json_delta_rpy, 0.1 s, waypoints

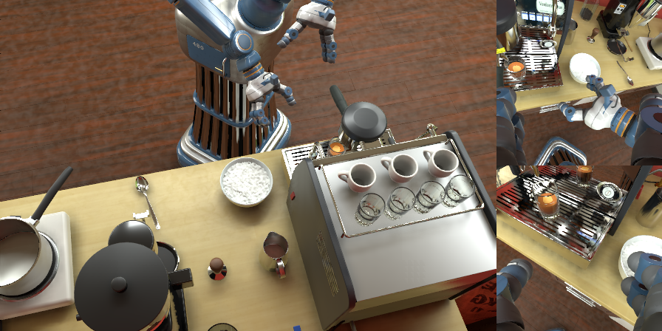R 347 368 185, 23 77 -60, 96 -27 1, 91, tips 0 -58 116, 15 56 118, -15 56 118. L 245 390 370, 75 16 -64, 49 -78 38, 115, tips 0 72 116, 15 -71 117, -15 -71 117. Camera 1077 693 1357, -40 -22 -89, -53 85 3

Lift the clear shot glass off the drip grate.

{"right": {"position": {"x": -32.0, "y": 91.6, "z": -47.8}, "rotation": {"roll": 12.5, "pitch": -3.0, "yaw": -4.8}, "grip": 0.79, "thumb": {"thumb_x": 0.0, "thumb_y": -0.2, "thumb_z": 0.0}, "index": {"index_x": 0.0, "index_y": -0.6, "index_z": 0.4}, "middle": {"middle_x": 0.0, "middle_y": -0.6, "middle_z": 0.4}}, "left": {"position": {"x": -0.7, "y": 0.4, "z": 0.2}}}
